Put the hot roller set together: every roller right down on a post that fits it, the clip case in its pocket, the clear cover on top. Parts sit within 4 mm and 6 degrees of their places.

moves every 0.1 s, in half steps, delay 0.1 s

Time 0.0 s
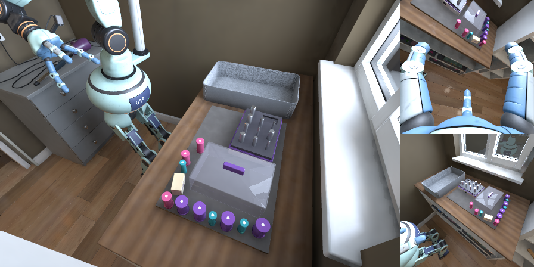C547 R400576394572558463461491408142t500418647i571541647m429541647e409487459

hold
B501498502
B504492507
B509485514
B513478520
B517473525
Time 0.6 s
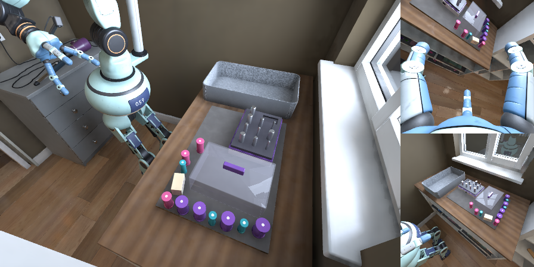C547 R403576387574558466464491407142t500418647i571541647m429541647e409487452

B519470528
B519469530
B518469529
B517472526
B515476523
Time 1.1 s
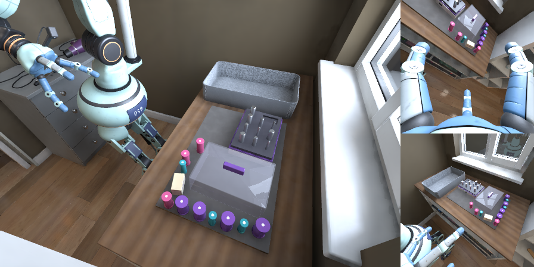C547 R411576367577558474475491404142t500418647i571541647m429541647e411487433

B511482518
B507488511
hold
hold
hold
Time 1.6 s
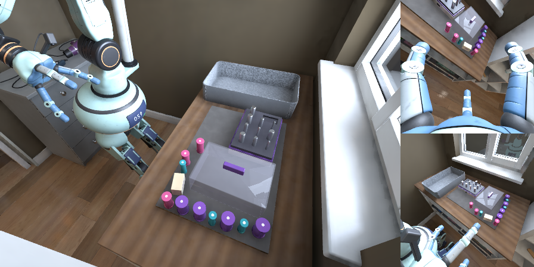C547 R415576361578558477478491403142t500418647i571541647m429541647e412487427

hold
hold
hold
hold
R502502499t500501500i499500500m501500500
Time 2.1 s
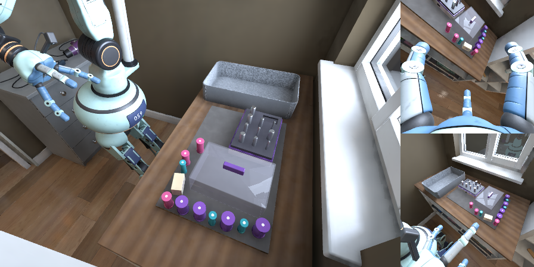C547 R415576361578558477478491403142t500418647i571541647m429541647e412487427

R511516494506502506500t500512500i490494500m510494500
R519532489515506512500
R531548485519508517500t500511500i491495500m509495500
R540560482521510522500t500507499i491495499m509495499
R547566482522514526500t500506500i491495500m509495500
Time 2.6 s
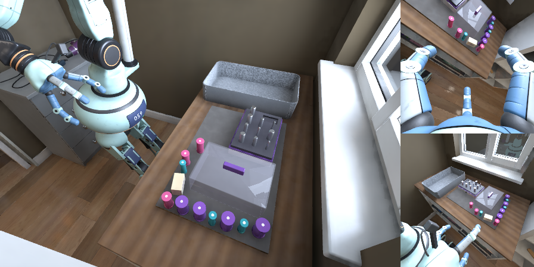C547 R421587358569570482473501404120t500432647i559534647m441534647e413488426

R547566484519516529500t500505500i491495500m509495500
R550566485515518531500t500506500i490494500m510494500
R552564486511520530500t500507500i490494500m510494500
R557562488505522532500t500508500i490494500m510494500
R562558491498522530500t500508500i490494500m510494500
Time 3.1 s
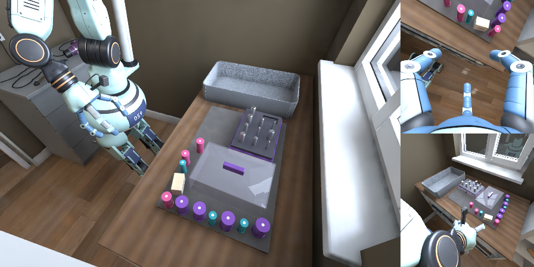C547 R435605353544588482456504410091t500442647i544526647m456526647e416488424

R570554495490522527500t500508500i490494500m510494500
R577550496485522524500t500508500i490494500m510494500
R588544503477522519500t500508500i490494500m510494500
R593538512472518512500t500511500i495497500m505497500
R597534523472512504500t500512500i495498500m505497500
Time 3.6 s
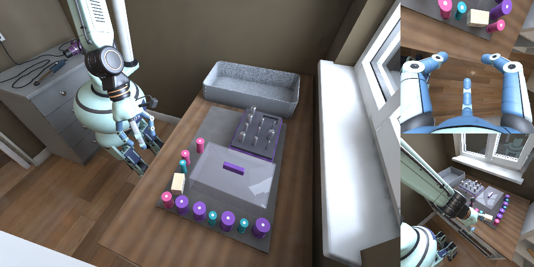C547 R456619353520590462441481422062t500455647i531518647m469518647e424490420

R602528530471508497500t500512500
R597522540473502490500t500503499i493496498m507496498
R589524549476498487500t500509497i486491495m514492495
R566520543483496487500t500503500i501500500m500501500
R543514532488496491500i504502501m496503501
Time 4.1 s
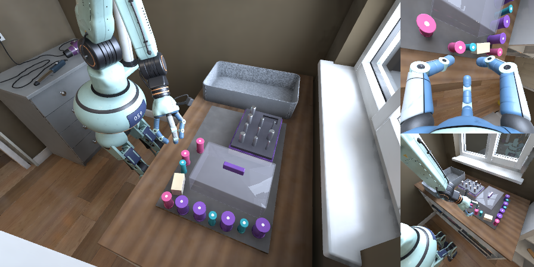C547 R480626362524579443437468429037t500468645i521512644m479512644e440496417

R521508518
Rm496502501
R502500499499500498500
hold
hold
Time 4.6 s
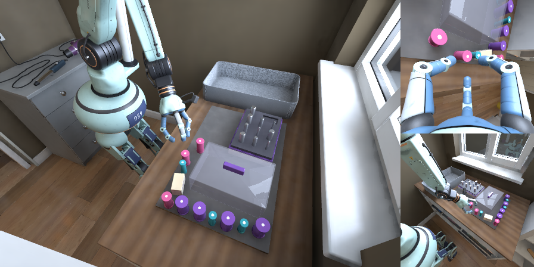C547 R483627365526577441436468430049t500467647i528516646m472516647e443497417

R505506477
R509514454
R511524441
R512532443
R508538463
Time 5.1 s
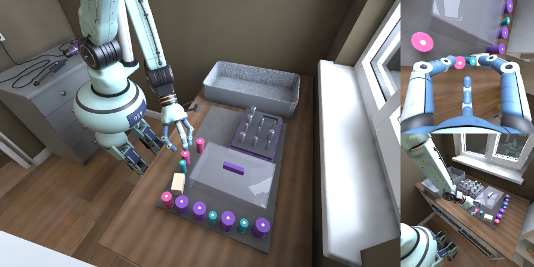C547 R485632353526577441437468430049t500467647i528516646m472516647e447502409

R504538486
R501534497
R500528500
R501518502
hold
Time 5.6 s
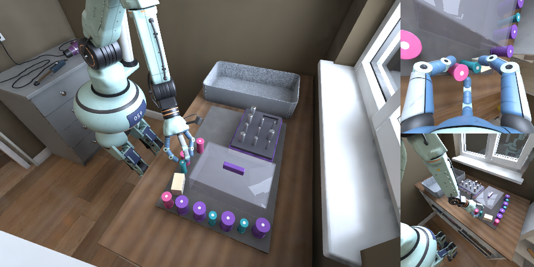C547 R486640351526577441437468430049t500467647i528516646m472516647e454509404

R498500501
hold
hold
hold
R496498499
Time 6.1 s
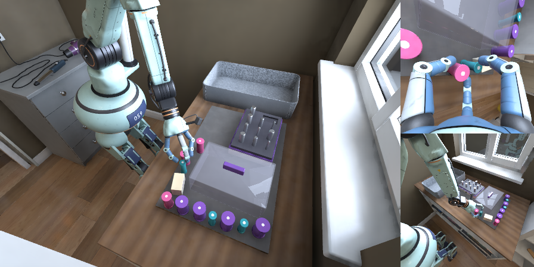C547 R486640351526576441437468430049t500467647i528516646m472516647e454509404

R490498497502500499500
hold
hold
hold
R500480500
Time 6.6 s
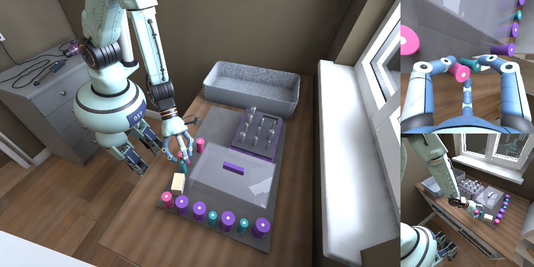C547 R484640351526577442437468430049t500467647i528516646m472516647e453508403

R500462500
R498458501
R500466500
R500480500
R500494500
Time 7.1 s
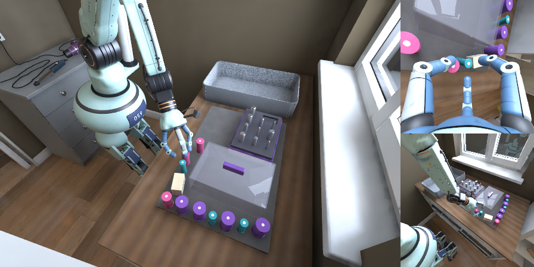C547 R484632351526577442436468430049t500467647i528516646m472516647e447502408

hold
hold
R500500500497492499500
R503502501495486498500
R503504501492480496500
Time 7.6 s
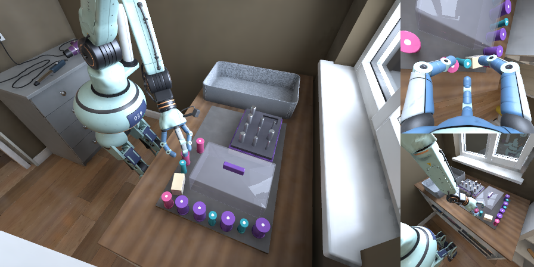C547 R484631351530576442440467427049t500467647i528516646m472516647e446502408

R503504503492474494500
R501502504492478494500
R501502502494484496500
R501502502
hold
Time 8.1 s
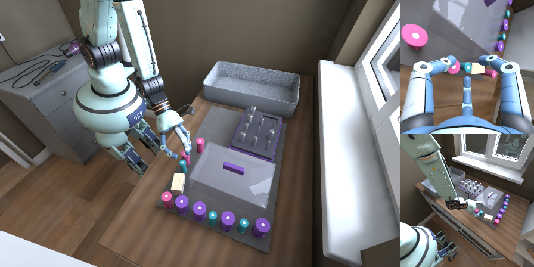C547 R485632352542571443452465420049t500467647i528516646m472516647e446503404

hold
hold
R503518497
R505534496499498498500
R503538497
R497536499t500497501
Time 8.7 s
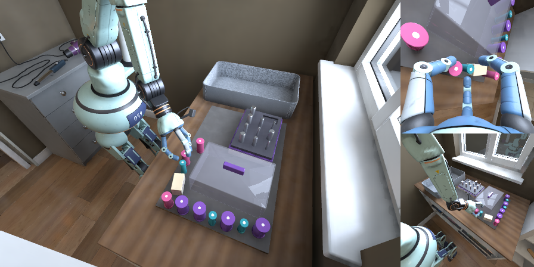C547 R486636351543570444452465420048t500469646i528516646m472516647e450508400

R499518498
hold
hold
hold
hold
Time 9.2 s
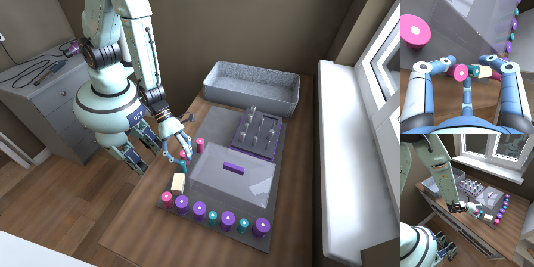C547 R486640351543570443452465420049t500467647i528516646m472516647e452510399

R500482500
R500464500
R498460501
R500464500
R502478499
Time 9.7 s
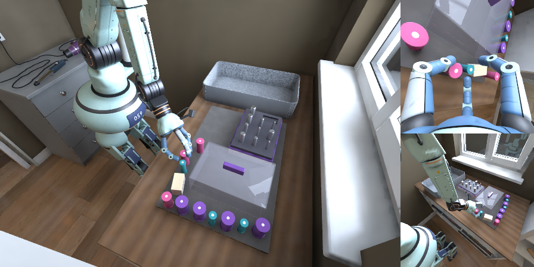C547 R486633351543570443452465420049t500467647i528516646m472516647e446504404

hold
hold
hold
R500500513
R502500523501498502500
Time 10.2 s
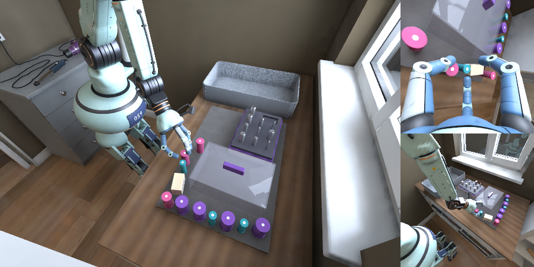C547 R486631351543570443452465420049t500467647i528516646m472516647e446503405

R501500516501496502500
R500502506500498500500
hold
hold
R500518500
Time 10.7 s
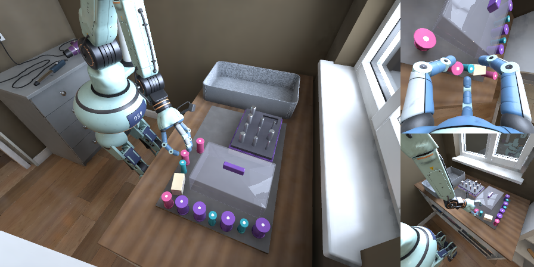C547 R486631354544571444453465419049t500467647i528516646m472516647e446503406

R500534500
R500536500
R500530500
R498518501
hold
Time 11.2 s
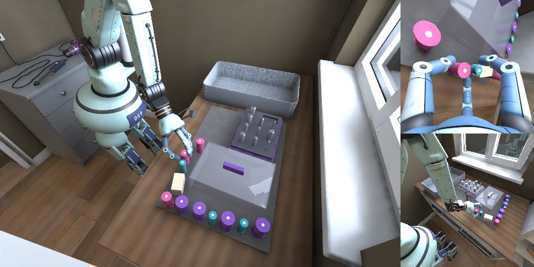C547 R486639354543571444453465419049t500467647i528516646m472516647e452509401

R500500500
hold
Rt500509500m507496500
hold
Rt500507500
hold
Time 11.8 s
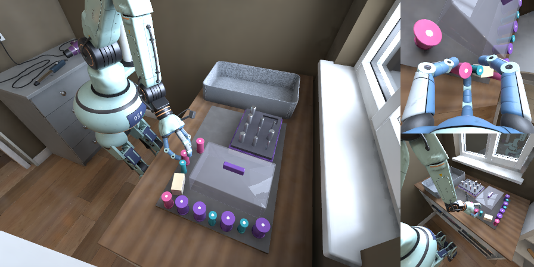C547 R486639354544571444453465419040t500474647i528516646m477513647e452509400

Rt500501500m502498500
Rt500502499m503497499
Rt500503499m504497499
Rt500504499m505496499
Rt500504499m505496498
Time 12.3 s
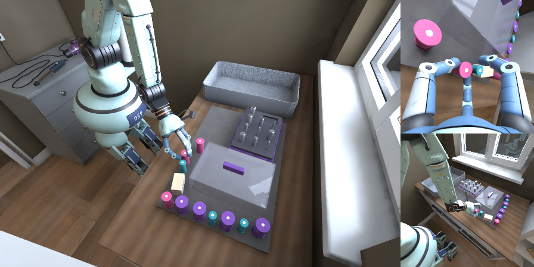C547 R486639354544571444453465419039t500475647i528516646m479513647e452509400

Rt500505499m505495498
hold
hold
R500476500
R503450501
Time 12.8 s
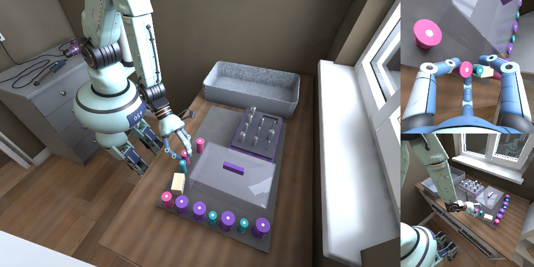C547 R486637354544571444453465419038t500476647i528516646m479513647e451507402

R513428508
R528418514
R550422523500494500500
R567438529500488500500
R582454535500486500500
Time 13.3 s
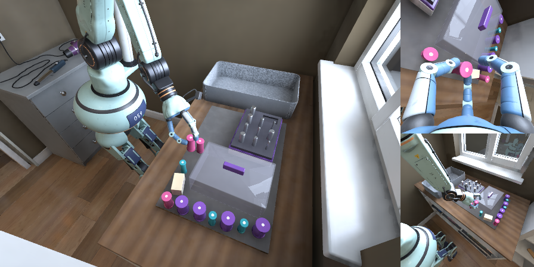C547 R496618359546570446457465417038t500476647i528516646m479513647e438495417

R588468539500486500500
R593474542499486498500
R593474542499486498500
R591476542499486498500
R591476542499486498500
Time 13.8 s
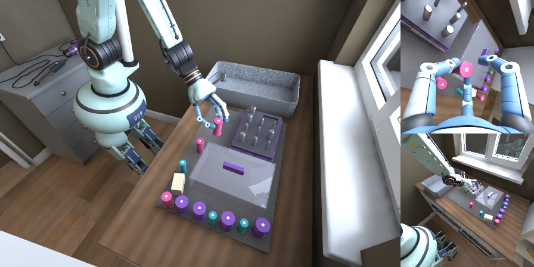C547 R522610371553570452467464412038t500476647i528516646m479513647e442496422

R590476540500486500500
R591478542500486500500
R583494539499486498500
R571512533499488498500
R545526520
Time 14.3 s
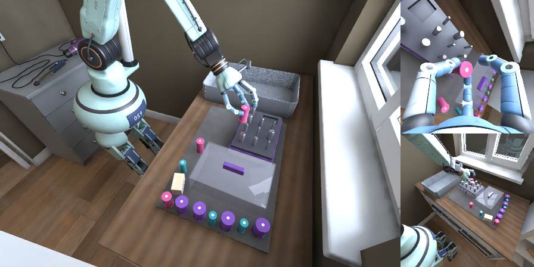C547 R543607381558570458477464410038t500476647i528516646m479513647e449499423

R520530510
R503520503
hold
hold
R499500498500498500500
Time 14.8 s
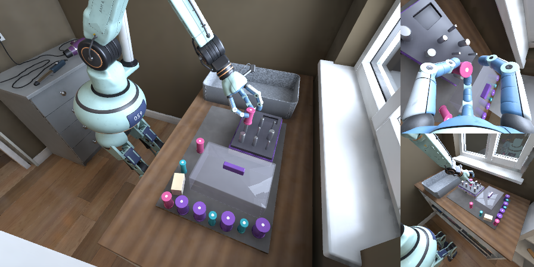C547 R547612383559569458478464409038t500476647i528516646m479513647e455503423

hold
R500500500
hold
R499502503503500497500
R497504503505500496500
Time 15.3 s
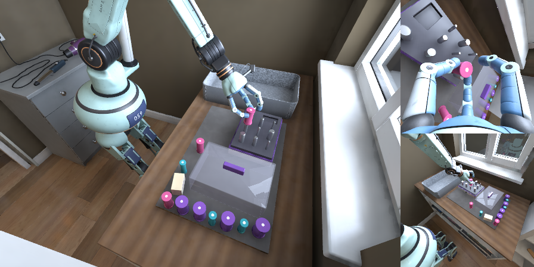C547 R547612383560569460479465409038t500476647i528516646m479513647e455503422

R496508501503500497500
R498510501503500497500
R498512501
R500514500
R500514500
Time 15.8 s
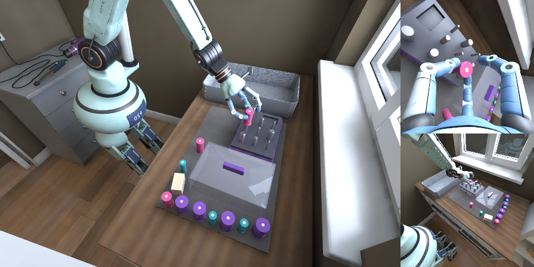C547 R547615383561569461478467408038t500476647i528516646m479513647e456504421

R500516500
R500524500
R500532500
R500534500
R498534501
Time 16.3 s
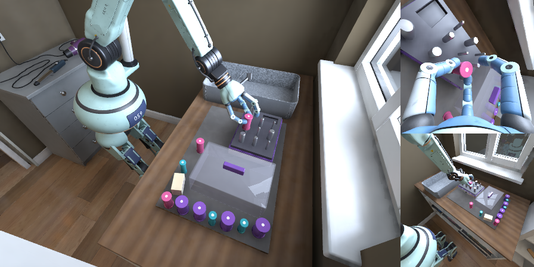C547 R547622383561569461478467408038t500476647i528516646m479513647e461508420

R500526500
R500518500
hold
hold
hold
R500502500t500500499m499499500
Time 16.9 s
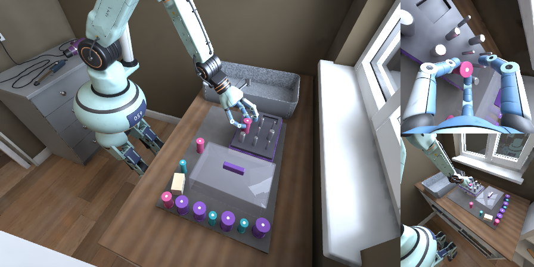C547 R547626383561569461478467408038t500476647i528516646m480513647e463510419

Rt500500499m499500500
Rt500499500i501501500m499500500
R500500500t500497500i503502500m497501500
Rt500495501i505503500m496502500
Rt500492500i503502500m492503500
Rt500495500i499499500m494502500
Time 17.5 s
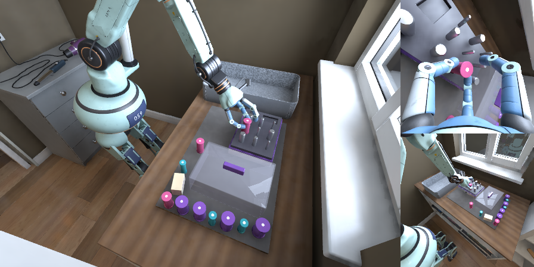C547 R547626383561569461478467408044t500472647i530517646m477515647e463510419

Ri496498500
Rm499500500
hold
hold
hold
R500496500
